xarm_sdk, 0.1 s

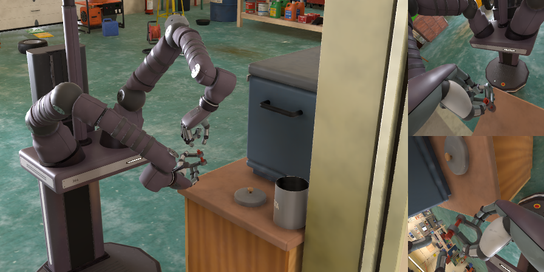R 492 136 104, -57 80 19, 20 37 -91, 49, tips 18 9 140, 24 72 140, 6 73 140, -9 36 58, -23 36 52. L 524 146 186, -6 23 -97, 58 80 15, 11, tips 16 -22 140, 15 -62 141, 6 -35 79, -9 -32 70, -22 -32 62. Camera 1811 -983 912, -69 62 -38, 67 74 0
right.set_servo_cartesian([491.6, 136.0, 103.7, -77.9, -21.7, 31.3])
right.set_gripper_position(361)
right.move_thumb(18.1, 8.9, 140.1)
right.move_index(23.6, 72.1, 140.4)
right.move_middle(6.1, 72.8, 140.3)
right.move_ring(-9.2, 36.5, 57.8)
right.move_little(-23.1, 35.6, 52.0)
left.set_servo_cartesian([523.6, 146.1, 186.3, 171.1, -10.2, 145.9])
left.set_gripper_position(85)
left.move_thumb(15.5, -21.9, 139.8)
left.move_index(15.0, -61.6, 140.7)
left.move_middle(6.2, -35.1, 79.1)
left.move_ring(-8.8, -32.1, 69.9)
left.move_little(-22.2, -31.8, 62.5)

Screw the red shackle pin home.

right.set_servo_cartesian([495.4, 140.2, 109.7, -76.9, -32.2, 27.6])
right.set_gripper_position(252)
right.move_thumb(18.2, 48.8, 130.1)
right.move_index(21.9, 51.0, 134.6)
right.move_middle(5.5, 53.1, 133.1)
right.move_little(-23.1, 35.7, 52.0)
left.set_servo_cartesian([528.8, 148.1, 199.4, 171.3, -9.1, 157.4])
left.set_gripper_position(81)
left.move_thumb(15.7, -21.3, 139.9)
left.move_index(14.8, -61.4, 139.8)
left.move_middle(6.2, -35.2, 78.9)
left.move_ring(-8.8, -32.4, 69.9)
left.move_little(-22.4, -32.2, 61.8)
